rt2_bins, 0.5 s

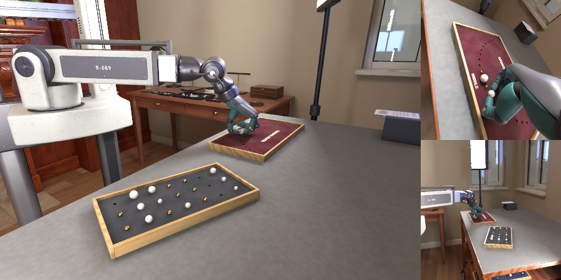R 414 476 11, -5 -9 -99, 50 86 -10, 2, tips 17 31 105, 19 61 104, 7 33 77, -7 30 70, -17 31 63. Camera 998 -50 282, -77 53 -34, 57 82 -2

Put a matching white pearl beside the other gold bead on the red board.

0 147 107 155 129 130 128 222 128 124 127 126 135 130 128 129 132 126 129 133 127 129 130
